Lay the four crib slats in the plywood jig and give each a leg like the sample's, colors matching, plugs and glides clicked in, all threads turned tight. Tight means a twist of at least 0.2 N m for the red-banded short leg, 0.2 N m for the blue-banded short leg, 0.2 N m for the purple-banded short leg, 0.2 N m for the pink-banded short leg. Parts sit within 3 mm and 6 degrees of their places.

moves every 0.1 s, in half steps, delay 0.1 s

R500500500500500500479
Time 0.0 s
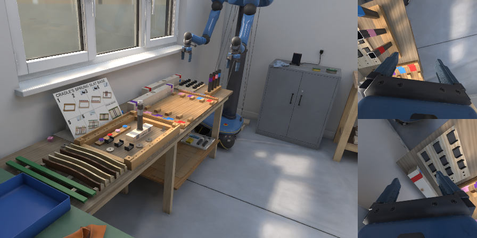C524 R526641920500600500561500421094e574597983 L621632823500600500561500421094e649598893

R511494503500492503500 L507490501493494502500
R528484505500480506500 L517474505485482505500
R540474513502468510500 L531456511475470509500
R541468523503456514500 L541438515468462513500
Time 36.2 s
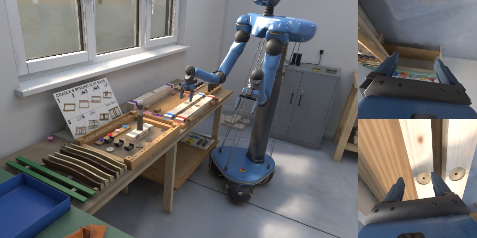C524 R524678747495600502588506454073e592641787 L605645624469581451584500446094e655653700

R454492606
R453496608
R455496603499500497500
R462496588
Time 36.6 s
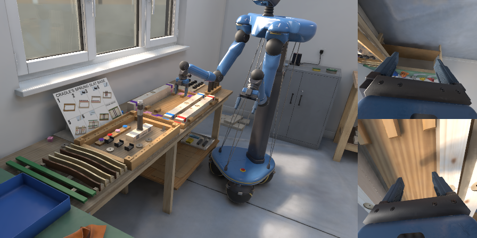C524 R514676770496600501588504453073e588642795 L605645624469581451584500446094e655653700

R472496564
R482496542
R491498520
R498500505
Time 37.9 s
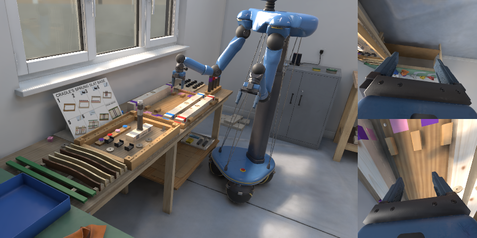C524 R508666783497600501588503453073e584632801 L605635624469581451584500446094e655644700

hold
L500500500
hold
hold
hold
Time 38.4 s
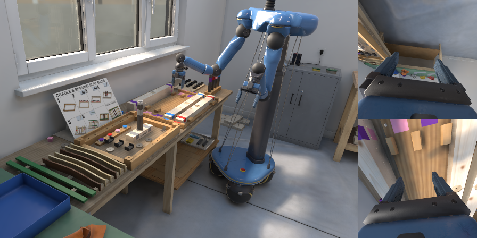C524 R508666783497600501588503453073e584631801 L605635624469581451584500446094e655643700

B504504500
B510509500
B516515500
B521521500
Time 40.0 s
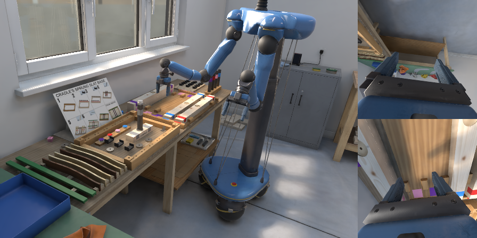C524 R480666733497600502588503453073e556631752 L577635574469582451584500446094e627643651

B507507500
hold
hold
hold
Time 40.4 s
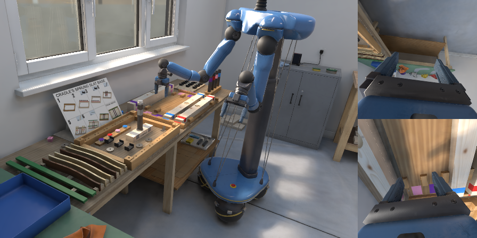C524 R478666729497600501588503453073e554631747 L575635569469582451584500446094e624643646

hold
hold
hold
hold
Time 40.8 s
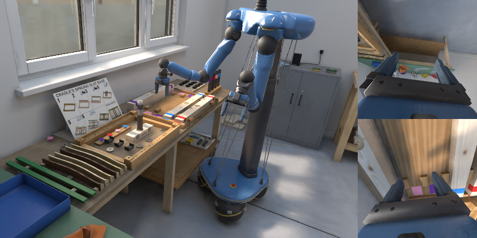C524 R478666729497600501588503453073e554631747 L575635570469581451584500446094e625643646

hold
hold
E493500
E471498
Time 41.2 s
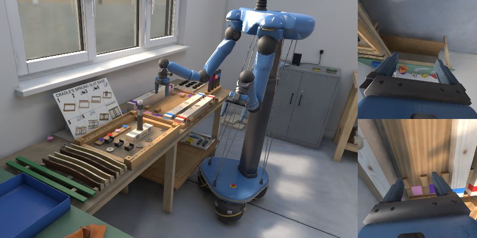C524 R478665729497600501588503453073e554631747 L575635570469581451584500446094e625643646

E439496
E411494
E398494
E406494
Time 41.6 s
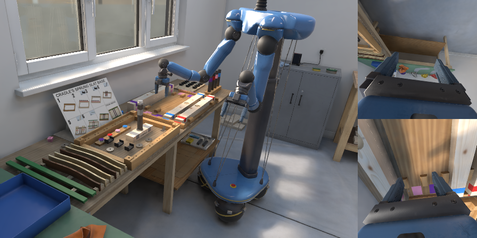C524 R478666729497600501588503453073e554631747 L575635570469581451584500446094e625643646

E432496
hold
hold
hold
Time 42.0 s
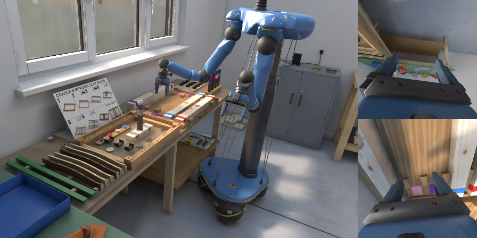C524 R478665729497600501588503453073e554631747 L575635570469581451584500446094e625643646

hold
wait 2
R498500502
R493500517
R484500539
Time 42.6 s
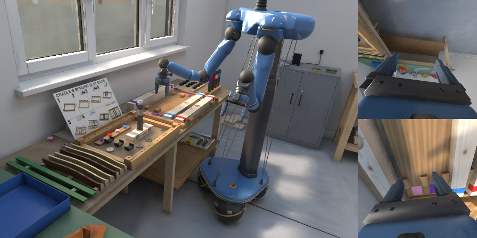C524 R478666729497600501588503453073e554631747 L575635570469581451584500446094e625643646

R474500565500500498500
R463502587
R457502600500500498500
R459504602
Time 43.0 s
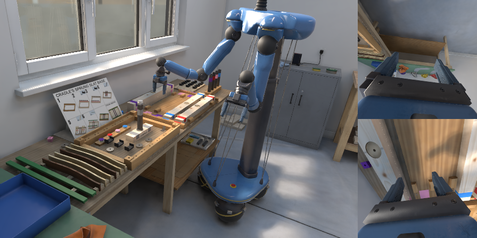C524 R473666740498600501588502453073e550629752 L575635570469581451584500446094e625643646

R459504598
R461504589500500500500
R470510569500498498500
R480516550
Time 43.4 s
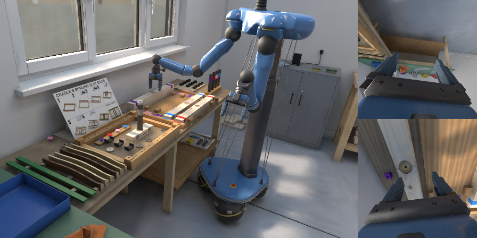C524 R464667762499600501588501453073e542623761 L575635570469581451584500446094e625643646

R488520526
R495522509
R502514502
R502504500
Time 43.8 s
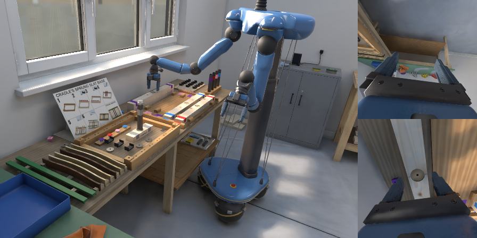C524 R460672771500600500589500454073e539621764 L575635570469581451584500446094e625643646

hold
hold
hold
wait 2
R500512500
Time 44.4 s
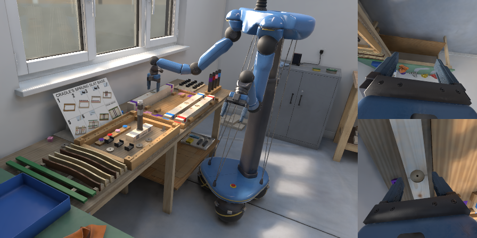C524 R460672771500600500589500454073e539621764 L575635570469581451584500446094e625643646

R500526500
R500532500
R498532498
R498530498
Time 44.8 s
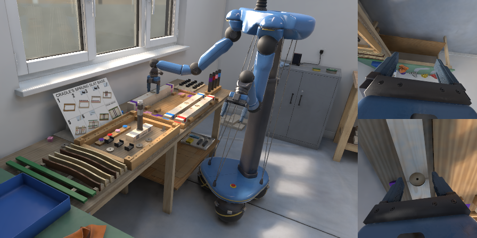C524 R460678771500600500589500454073e540621764 L575635570469581451584500446094e625643646

R500522500
R502512500
hold
hold
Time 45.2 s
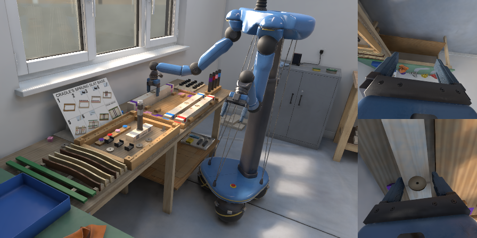C524 R460682771500600500589500454073e540621764 L575635570469581451584500446094e625643646

R500498500500500500460
R500500500500500500460
R500500500500500500460
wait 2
R500498500498500500460
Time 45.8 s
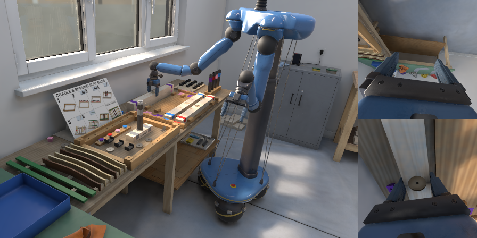C524 R460682771500600500589500454061e540621764 L575635570469581451584500446094e625643646

R500498500498500500490
R500498500500500500490
R500498500500500500490
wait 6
R498498500
hold
hold
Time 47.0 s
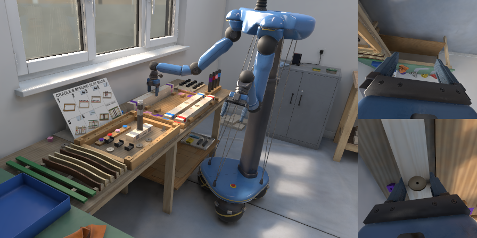C524 R460682771500600500589500454058e539621764 L575635570469581451584500446094e625643646

hold
R500486500
R504474497
R519470491
R540472484
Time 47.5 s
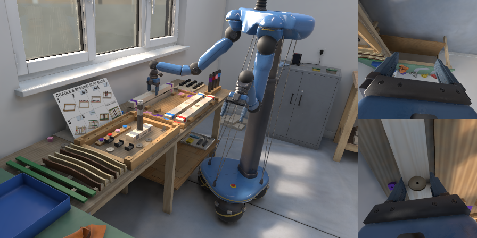C524 R460679771500600500589500454058e540621764 L575635570469581451584500446094e625643646

R561478474
R576484468
R583492465500502500500
R583494465
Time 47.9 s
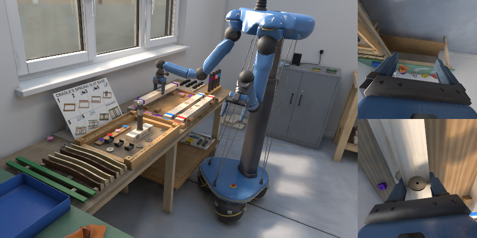C524 R472676766500600500589500454058e551630761 L575635570469581451584500446094e625643646

R585494464
R585496464
R583498463500500500500
R580498465
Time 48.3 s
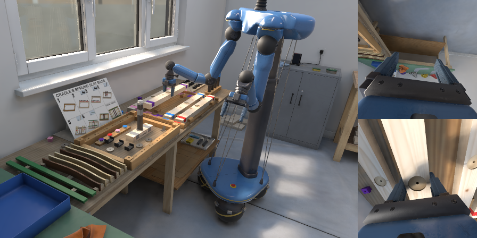C524 R491675758500600500588501453058e568638758 L575635570469581451584500446094e625643646

R569500473
R551504480
R528514487
R511520494
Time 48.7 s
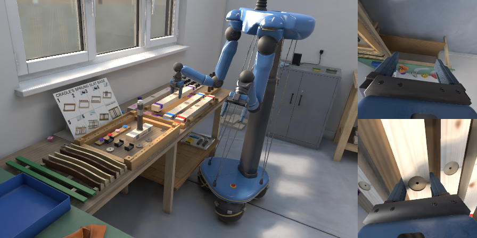C524 R506677751499600500588501453058e582642757 L575635570469581451584500446094e625643646

R502512500
hold
R500494500500502500500
hold
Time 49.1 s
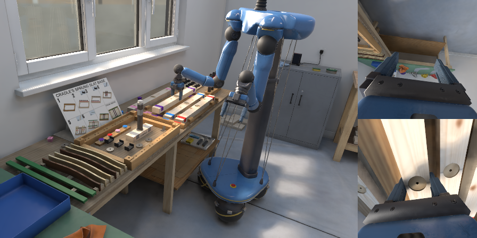C524 R507680751500600500588500453058e584642757 L575635570469581451584500446094e625643646

hold
hold
hold
R502508502498498498500
R502522502
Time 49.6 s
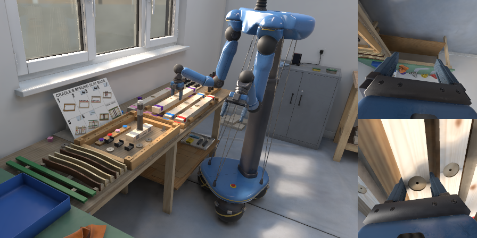C524 R507679751500600500588500452058e584642757 L575635570469581451584500446094e625643646

R502526502500498498500
R502522502
R502518500
R502516498
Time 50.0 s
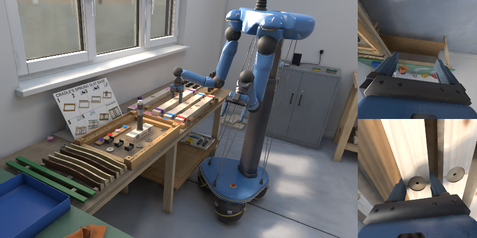C524 R507685752502600500588499453058e584642757 L575635570469581451584500446094e625643646

R502514500
R502508502
R500502500
hold
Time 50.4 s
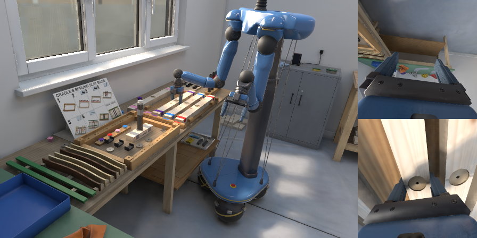C524 R507689751501600499588499453058e585642757 L575635570469581451584500446094e625643646

hold
hold
R500504500500500498510
hold
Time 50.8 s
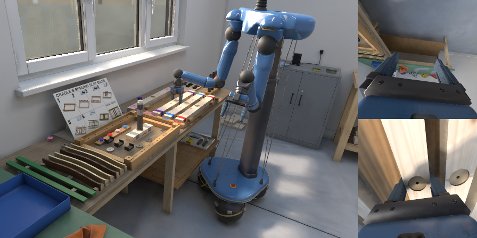C524 R507689751500600499588499453058e586642757 L575635570469581451584500446094e625643646

hold
hold
hold
R500500500
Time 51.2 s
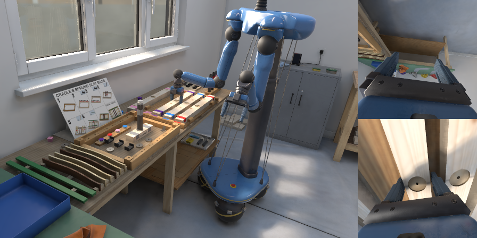C524 R507689751501600499588499453068e586642757 L575635570469581451584500446094e625643646

hold
hold
hold
R500474500
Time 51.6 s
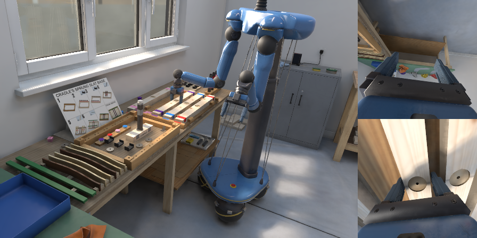C524 R507689751501600499588499453068e585642757 L575635570469581451584500446094e625643646

R496452503500500500505
R481452509
R462462516
R430472529500500500500
